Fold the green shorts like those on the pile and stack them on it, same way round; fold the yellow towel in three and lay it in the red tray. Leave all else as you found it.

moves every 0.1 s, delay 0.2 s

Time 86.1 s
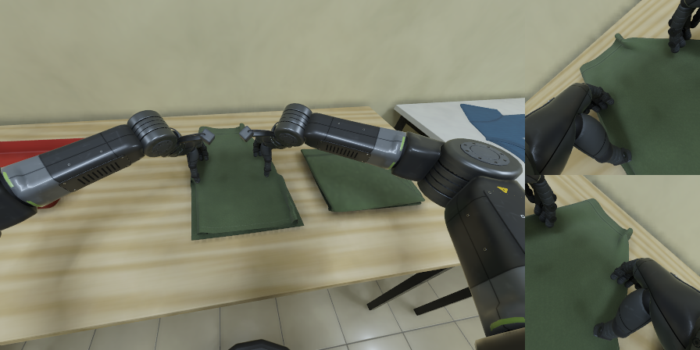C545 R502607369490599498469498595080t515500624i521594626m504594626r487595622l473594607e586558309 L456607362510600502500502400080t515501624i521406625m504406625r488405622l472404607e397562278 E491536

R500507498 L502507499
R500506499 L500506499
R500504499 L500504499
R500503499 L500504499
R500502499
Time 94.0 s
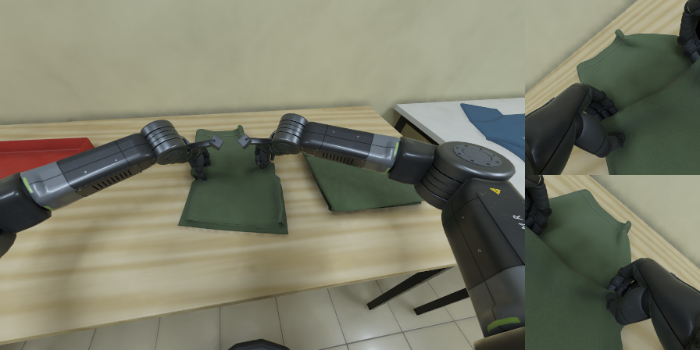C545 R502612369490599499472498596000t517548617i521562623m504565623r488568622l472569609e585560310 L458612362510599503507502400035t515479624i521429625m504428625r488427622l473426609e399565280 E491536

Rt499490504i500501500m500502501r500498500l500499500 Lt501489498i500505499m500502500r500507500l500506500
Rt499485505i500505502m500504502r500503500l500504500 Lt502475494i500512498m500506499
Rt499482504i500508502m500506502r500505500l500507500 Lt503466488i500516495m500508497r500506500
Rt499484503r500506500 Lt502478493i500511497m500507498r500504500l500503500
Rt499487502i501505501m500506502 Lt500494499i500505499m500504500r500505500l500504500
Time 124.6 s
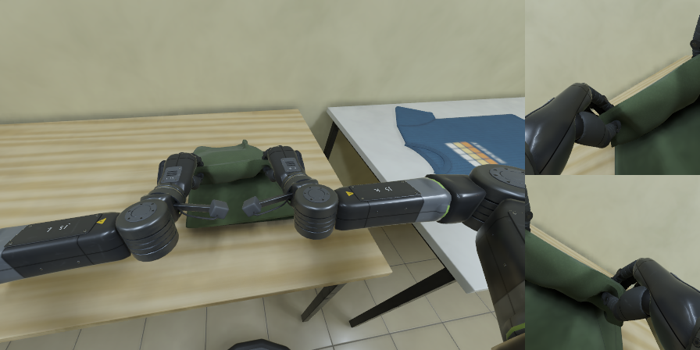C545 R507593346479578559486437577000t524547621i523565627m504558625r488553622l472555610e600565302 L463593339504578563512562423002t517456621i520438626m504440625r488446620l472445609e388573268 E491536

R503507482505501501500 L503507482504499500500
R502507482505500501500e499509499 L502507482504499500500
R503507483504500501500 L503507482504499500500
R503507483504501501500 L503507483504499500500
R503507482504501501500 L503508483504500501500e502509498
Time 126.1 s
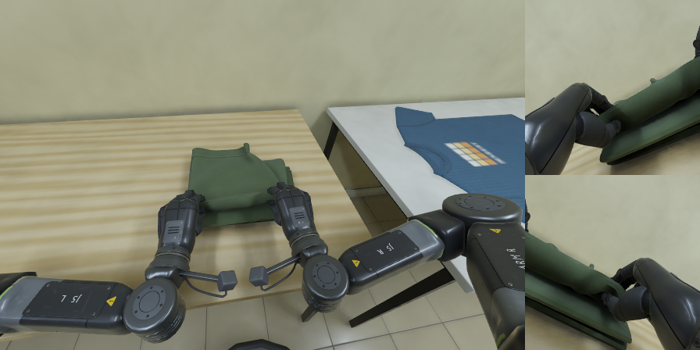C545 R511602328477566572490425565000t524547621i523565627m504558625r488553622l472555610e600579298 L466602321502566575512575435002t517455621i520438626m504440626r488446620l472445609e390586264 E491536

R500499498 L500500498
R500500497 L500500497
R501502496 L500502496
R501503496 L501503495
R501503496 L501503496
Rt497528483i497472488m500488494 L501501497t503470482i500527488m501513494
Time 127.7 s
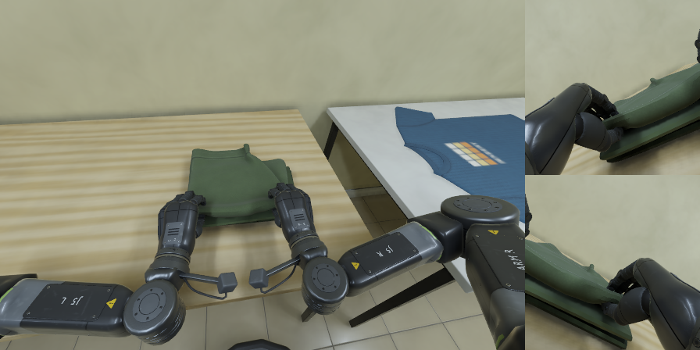C545 R511602327477566572490425565013t515533625i521561625m504561625r488561622l472562610e600579298 L466602320501566575512575435014t515468624i521439625m504439625r488438622l472437609e390586264 E491536

R500497501t501497500i500506500m500506500r500506500l500507500 L499497501t500506499i500495500m500495500r500495500l500494500
R500497501t502501500i500502500m500502500r500502500l500502500 L500497501t501504500i500497500m500497500r500497500l500497500
R500496501t501496500i500506500m500506500r500506500l500506500 L500497501t501504500i500494500m500494500r500494500l500494500
R500496501t501500500i500502500m500501500r500502500l501502500 L500497501i500497500m500497500r500497500l500497500
R500497501t500495500i500506500m500506500r500506500l501506500 L499497501t500504500i500495500m500495500r500495500l500495500
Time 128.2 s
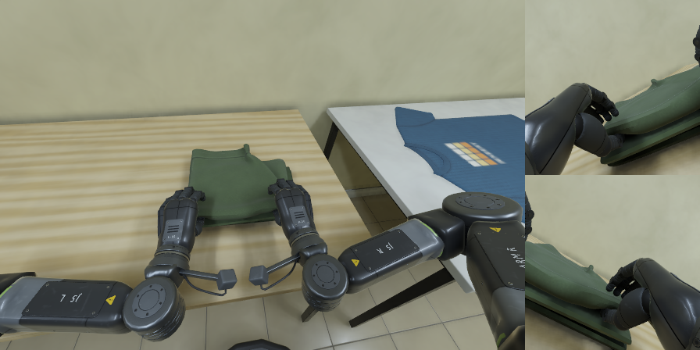C545 R511601328477566572490425565028t514525625i521567625m504568625r487568622l472570610e600578299 L466601321501566575512575435029t515476624i521432625m504432625r488432622l472429609e389586264 E491536

R500497501t500499500i500501500m500501500r500501500l500501500 L499497501t500502500i500497500m500497500r500497500l500497500e499495503
R500497501t500494500i500506500m500506500r500506500l500506500 L500497501t500504500i500495500m500495500r500495500l500495500
R499497501t500499500i500501500m500501500r500501500l500501500 L500497501t500502500i500498500m500498500r500498500l500498500
R499497501t500494500i500506500m500506500r500506500l500506499 L500496501t500505500i500495500m500495500r500495500l500495500
R500497501t500495500i500505500m500505500r500505500l500505499
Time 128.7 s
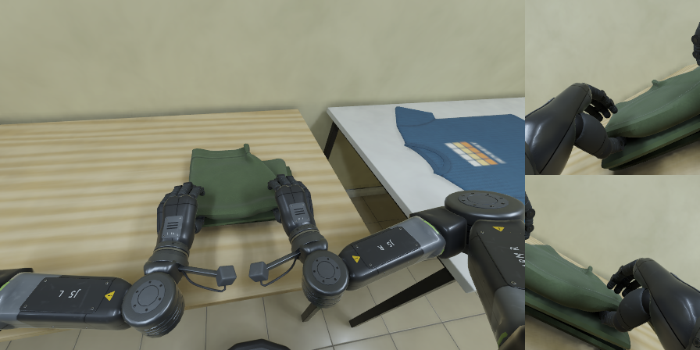C545 R511600329477566572490425565037t515521625i521572625m504573625r487573622l472575610e600577299 L466600322501566575512575435040t515481624i521426625m504426625r488425622l472423609e389584265 E491536

L500498500
Rl500502500
hold
L500499499
hold
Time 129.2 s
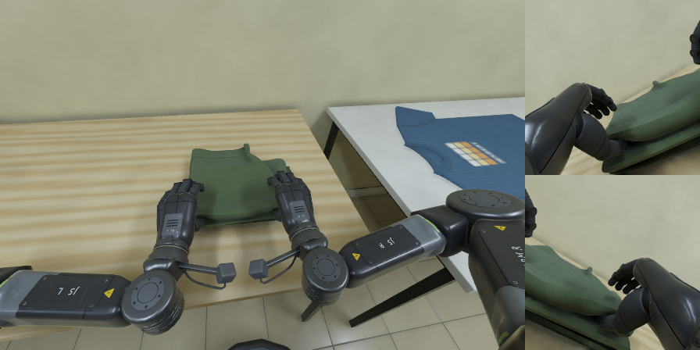C545 R510599330477566572490425565050t515514625i521579626m504579625r487580622l472582609e600577299 L466599323501566575512575435049t515485624i521421625m504421625r488421622l472419609e389583265 E491536

B496500500
B483500500
B468500500
Lt500503500 B456500500
B453500500
Lt500501500 B458500500
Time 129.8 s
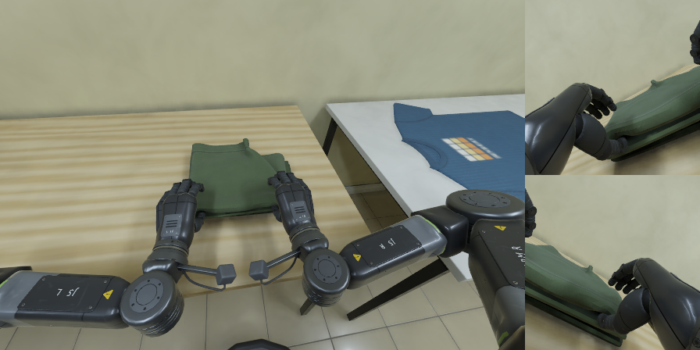C545 R511599328477566572490425565050t515515625i521579626m504579625r487580622l472582609e600576300 L466599321502566575512575434049t515485624i521421625m504421625r488421622l472419609e389583265 E491536

B470500500
B487500500
hold
hold
R500496501499499500500 L499496501499500500500 B499500500
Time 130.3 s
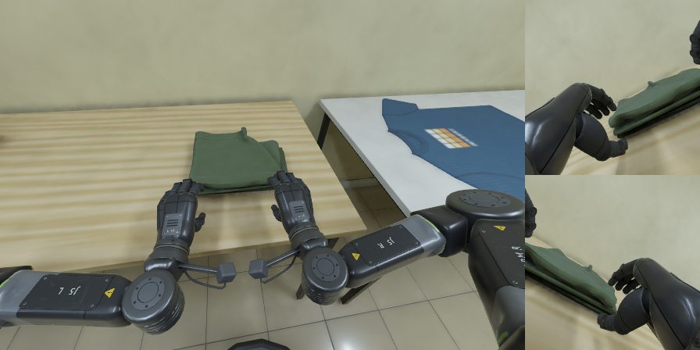C545 R510599331477565572490425565050t515514625i521579626m504579625r487580622l472582609e600577301 L466599324501565576512575435050t515486624i521421625m504421625r488421622l472419609e389584267 E491536

R501489498499498499500 L499489498497500500500t500499500
R503480501497497498500 L497480500494500500500
R504475507495496497500 L495475506491500501500
R506472513493494497500e520467493 L493471510489500501500t500499500e494470506
R508470514493493497500e523464489 L492469510487501501500r500501500l500501500e494467505
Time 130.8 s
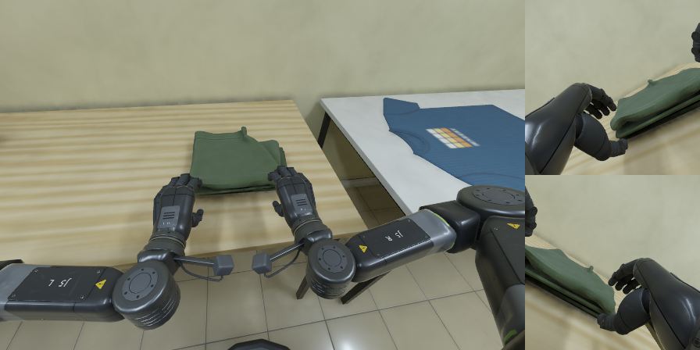C545 R511595331476568569487427567050t515514625i521579626m504579625r487580622l472582609e602574299 L465595324501570571512571430050t515486624i521421625m504421625r488421622l472419609e388581266 E491536

R510471515494493497500 L491469509487500501500i500501500m500501500e494468503
R511475515496493497500 L490474509487500500500e495472501
R512478517500492499500 L490477510486499500500
R514481518503492501500t500499500i500501500m500501500r500501500l500501500 L489480511486499500500t500499500
R516483520504492501500 L489480510487499501500
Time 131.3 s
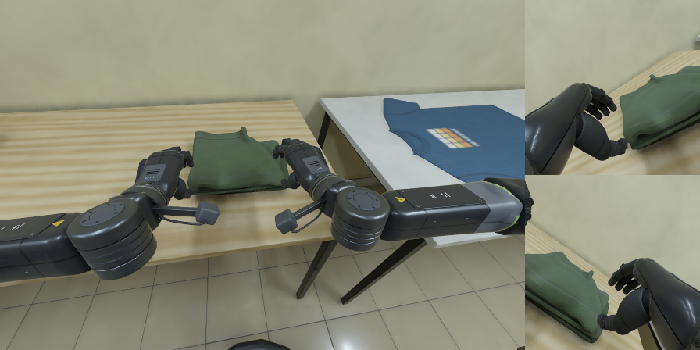C545 R515582338473576559474435572050t515514625i521579626m504580625r487580622l472582609e613558293 L460582328501584554512554416049t515485624i521422625m504422625r488421622l472419609e385566267 E491536

R518484521504492501500 L488481510487499501500
R520485523504491501500 L487482510487499500500
R521486524505491501500t500499500i500501500m500501500r500501500l500501500 L487484511486498500500
R523488526505492501500 L486486511486498500500m500501500
R523490526504492501500 L486488511487499500500
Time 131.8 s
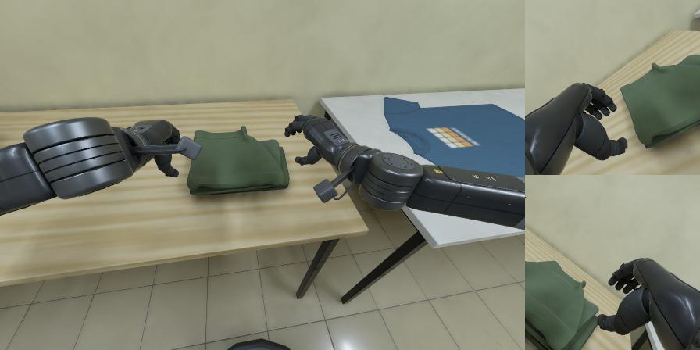C545 R523574349463572559465430563052t515514625i521580625m504580625r487581622l472583609e624555281 L454573333500595533513532406048t515484624i521422625m504422625r488421622l472419609e385556268 E491536

R523493526504492501500 L487492510489499500500
R520495523504493501500 L488494508490499500500
R515498516503495501500 L491496505492499501500
R509498510 L493497503
R504499504 L497498501498500500500
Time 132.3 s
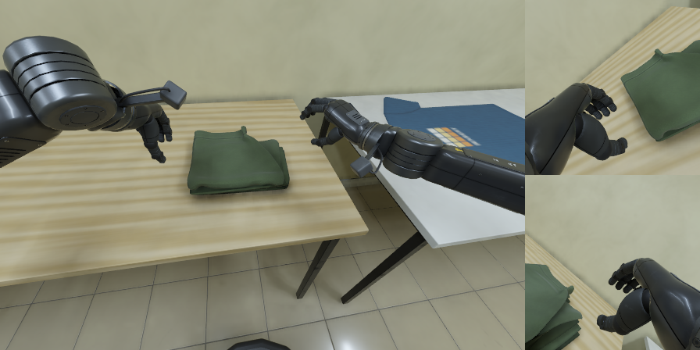C545 R534570362454567558459426553053t515513625i521581625m504581625r487581622l472584609e628554274 L448569337499599512515512402047t515484624i521422625m504423625r488421622l472419609e387551270 E491536

L498499500
hold
hold
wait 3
R499498499 L499500499e500497499
hold
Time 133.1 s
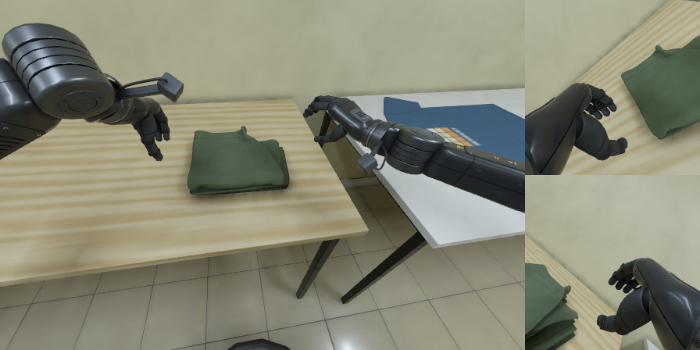C545 R535570364453566558459425552053t515513625i521581625m504581625r487581622l472584609e628555274 L447569338499600509515509402047t515484624i521422625m504423625r488421622l472419609e387550270 E491536

hold
hold
R499499499
hold
B501502501
B502507502
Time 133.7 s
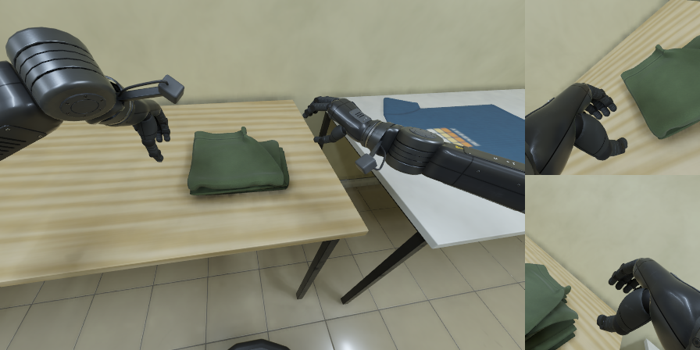C545 R535571364453566558459425552053t515513625i521581625m504581625r487581622l472584609e628555274 L447569338499600509515509402047t515484624i521422625m504423625r488421622l472419609e387550270 E491536

B503512504
B504517505
B506522507
B507526509
L499499499 B508530510
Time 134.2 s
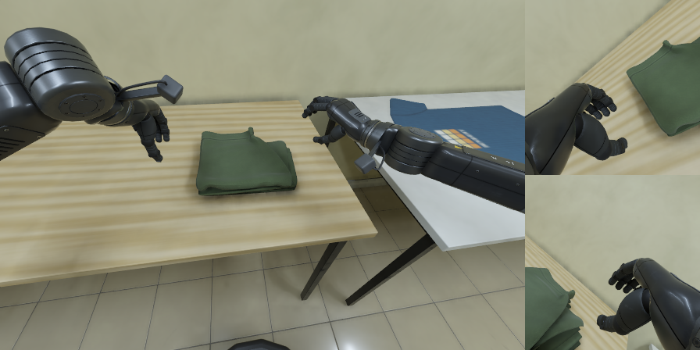C545 R535571364453566558459425552053t515513625i521581625m504581625r487581622l472584609e629555274 L446569338499600509515509402047t515484624i521422625m504423625r488421622l472419609e388550270 E491536

B509535511
B510539513
B511543514
B512547515
B513551517
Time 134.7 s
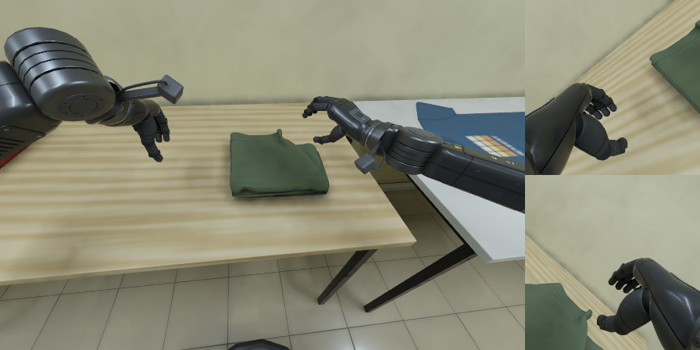C545 R535571364453566558459425552053t515513625i521581625m504581625r487581622l472584609e630555273 L446569338499600509515509402047t515484624i521422625m504423625r488421622l472419609e389550270 E491536

B514555518
B514557519
B515560520
B516564521
B516565521
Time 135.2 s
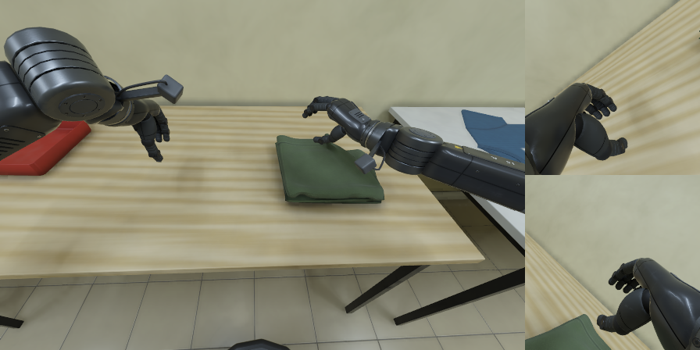C545 R535571364453566558459425552053t515513625i521581625m504581625r487581622l472584609e632555272 L446569338499600509515509402047t515484624i521422625m504423625r488421622l472419609e391550271 E491536

B517567522
B517569522
B518571523
B518572524
B518572524
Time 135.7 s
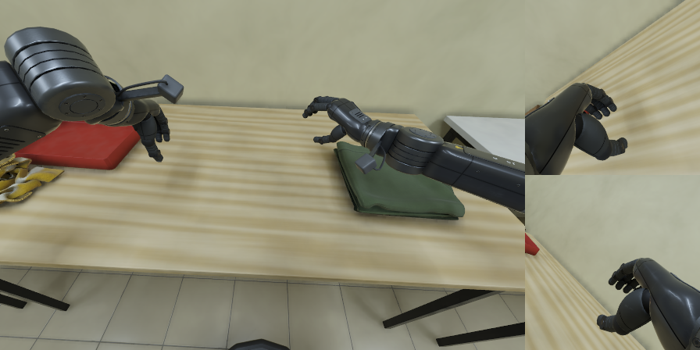C545 R535571364453566558459425552053t515513625i521581625m504581625r487581622l472584609e632555272 L447569338499600509515509402047t515484624i521422625m504423625r488421622l472419609e391550270 E491536

B517573524
B518573524
B518572523
B517571523
B517571523
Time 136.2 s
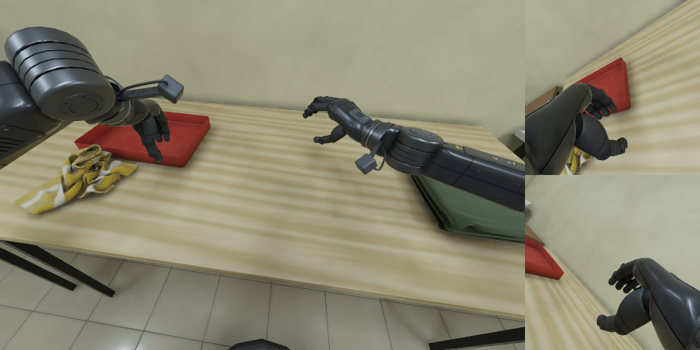C545 R535571364453566558459425552053t515513625i521581625m504581625r487581622l472584609e633555272 L447569338499600509515509402047t515484624i521422625m504423625r488421622l472419609e392550271 E491536

B518570523
B517568522
B516566522
B516563521
B515560520
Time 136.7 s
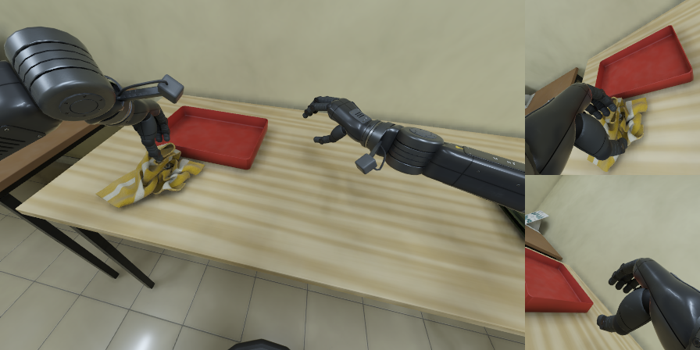C545 R535571364453567558458425552053t515513625i521581625m504581625r487581622l472584609e633555272 L447569338499600509515509402047t515484624i521422625m504423625r488421622l472419609e392550270 E491536

B514558519
B514555518
B514552517
B513549516
B511545514
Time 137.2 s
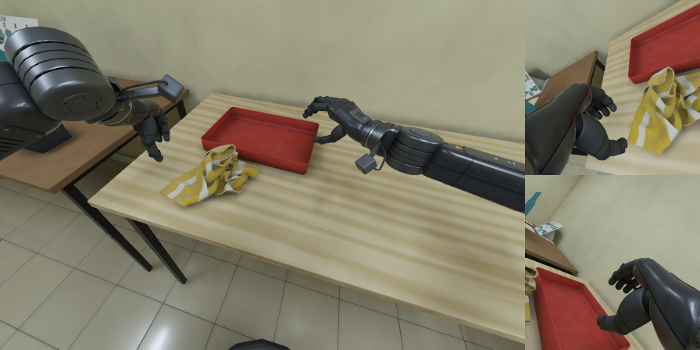C545 R535571364453566558458425552053t515513625i521581625m504581625r487581622l472584609e632555273 L447569338499600509515509402047t515484624i521422625m504423625r488421622l472419609e391550271 E491536

B510540513
B509537512
B508532511
B508528509
B507523507
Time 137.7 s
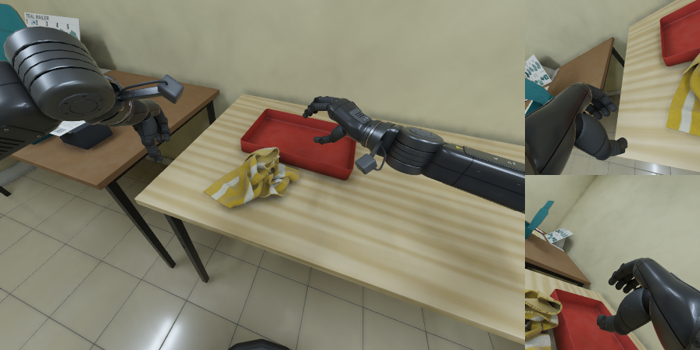C545 R535571364453566558459425552053t515513625i521581625m504581625r487581622l472584609e631555273 L447569338499600509515509402047t515484624i521422625m504423625r488421622l472419609e389550270 E491536

B505519506
B503514505
B502509503
hold
hold
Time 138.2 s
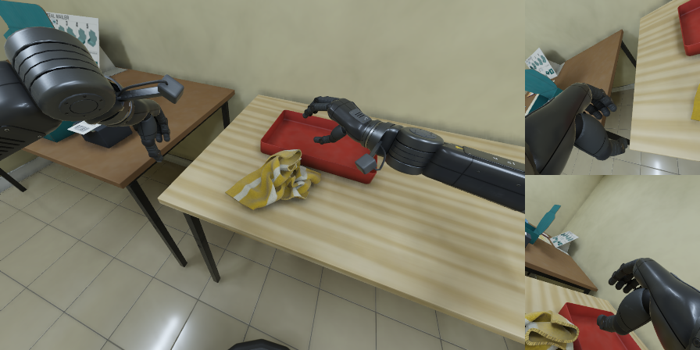C545 R535571364453567558458425552053t515513625i521581625m504581625r487581622l472584609e629555274 L447569338499600509515509402047t515484624i521422625m504423625r488421622l472419609e388550270 E491536

hold
hold
hold
hold
E502500
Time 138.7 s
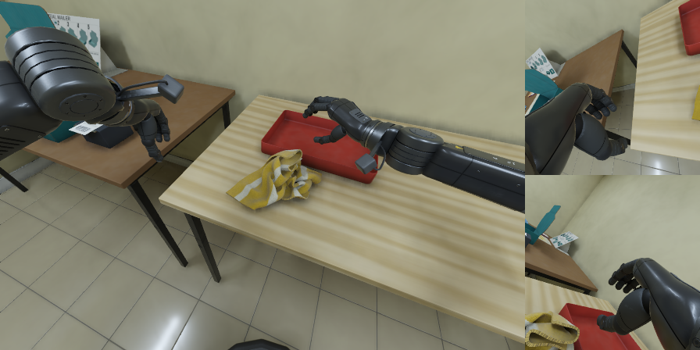C545 R535571364453566558459425552053t515513625i521581625m504581625r487581622l472584609e628555274 L447569338499600509515509402047t515484624i521422625m504423625r488421622l472419609e387550270 E491536

E509500
E514500
hold
hold
hold
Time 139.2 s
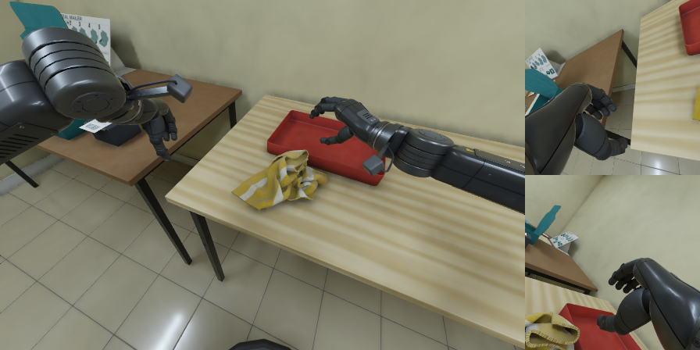C545 R540571363455566560461425553053t515513625i521581625m504581625r487581622l472584609e630555269 L451569340499600509512509401047t515484624i521422625m504423625r488421622l472419609e389550274 E493536

hold
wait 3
R499500497 L503501500
R499502495 L507504502
R499505492 L514509504
R499507490500499500500 L520514507499500500500
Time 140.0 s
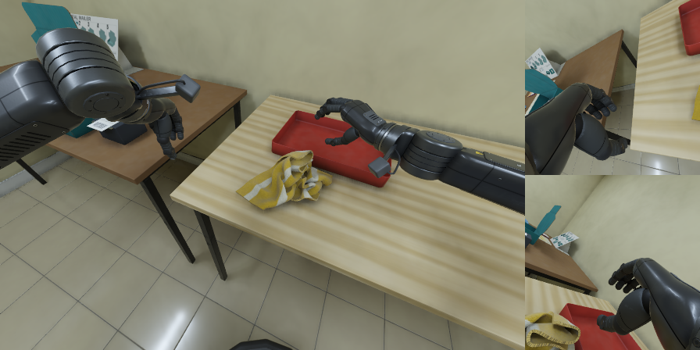C545 R542571362456566560461425554053t515513625i521581625m504581625r487581622l472584609e630555268 L453570341499600509510509401047t515484624i521422625m504423625r488421622l472419609e390550276 E494536

R498511488 L526518508
R497512488500498500500 L528520509
R497512488 L528520509
R497511490501499500500 L527520508499500500500
R496510491501499500500 L526519507
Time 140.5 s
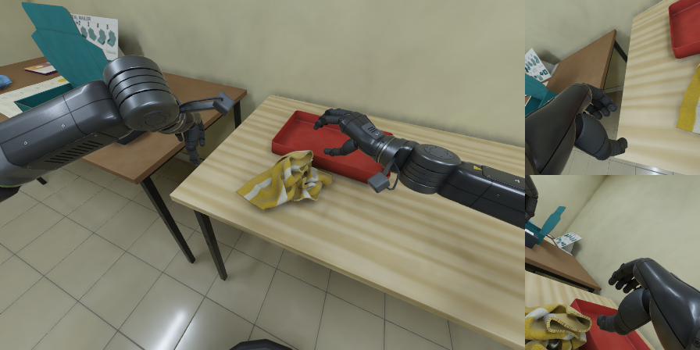C545 R541576357455567560460425553053t515513625i521581625m504581625r487581622l472584609e631558265 L464578345499600508510508401047t515484624i521422625m504423625r488421622l472419609e397553283 E494536

R496510493 L524519505e519506511
R496509495500498500500 L521518503499500499500
R495509496 L520518502r500501500l500501500
R495508498 L518517501t500499500i500501500
R495507499 L517517499500501500500
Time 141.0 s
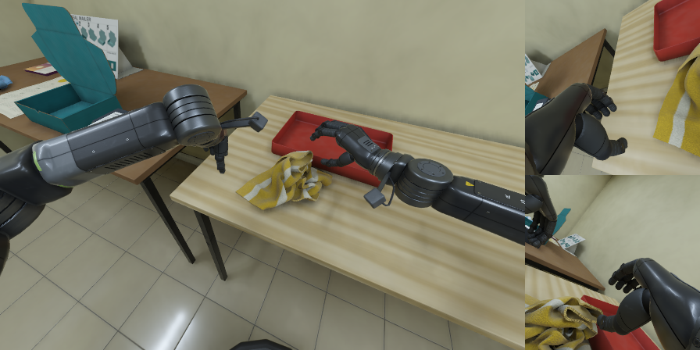C545 R539582354454566559459425552053t515513625i521581625m504581625r487581622l472584609e632562263 L477588349500600506510506401047t515484624i521422625m504423625r488421622l472419609e407557289 E494536

R495506501 L516516498
R495506502 L515516498
R494506503 L514515498500500500500
R494506505 L512515498
R493505506 L512515497
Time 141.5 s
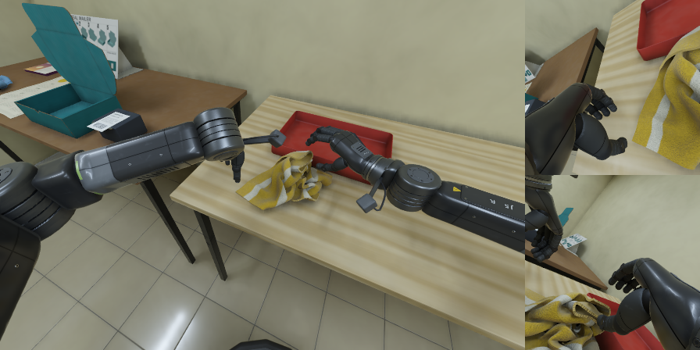C545 R537586355453566559459425552053t515513625i521581625m504581625r487581622l472584609e631566265 L485597349499600505510505401046t515484624i521423625m504423625r488422622l472420609e414561292 E494536

R494504507 L510514497r500501500l500501500
R494503508 L509512496499500500500t500495500i500502500m500501500e507504502
R494502508 L506510496t500499500i500501500e505502502
R496501506 L504507497t500493499i500503500m500502500
R497500503 L502504497t500502500i500499500m500501500
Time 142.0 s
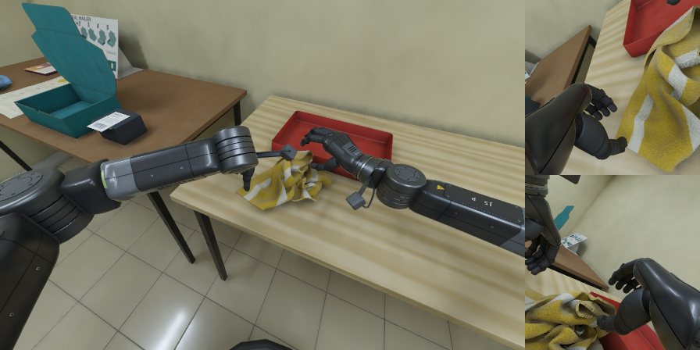C545 R534589359453566559459425552053t515513625i521581625m504581625r487581622l472584609e628569269 L491605348499600504510504401042t515481624i521424625m504423625r488423622l472421609e419565294 E494536

R498499501 Li500499500
Li500499500m500499500
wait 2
R499498500
R498498501 L499500499
R496498503 L499502499
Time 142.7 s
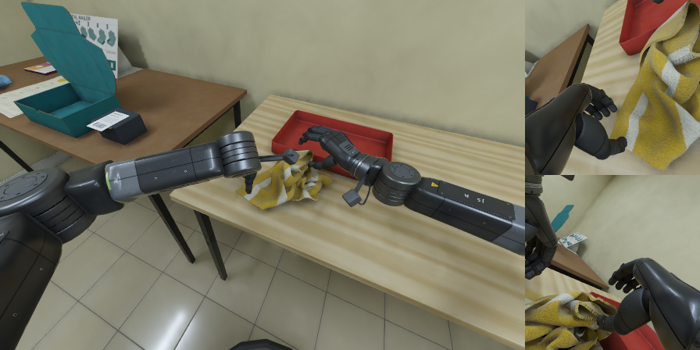C545 R534589360453566559459425552053t515513625i521581625m504581625r487581622l472584609e627569270 L492606347499600504510504401044t515483624i521424625m504423625r488423622l472421609e420566294 E494536

R494498504 L499504499
R493497506 L499505499
R493496506 L499505499
R493497507 L499505499
R493498506 L500505499
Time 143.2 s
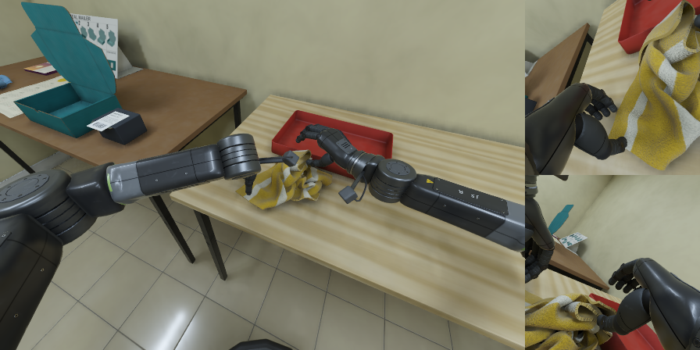C545 R532589362453566559459425552053t515513625i521581625m504581625r487581622l472584609e625569273 L492608347499600504510504401044t515483624i521424625m504423625r488423622l472421609e420567294 E494536

R493499506 L500504499
R494499506 L500503499
R494499506 L499503499
R494499505 L499504499
R495499505 L499503499
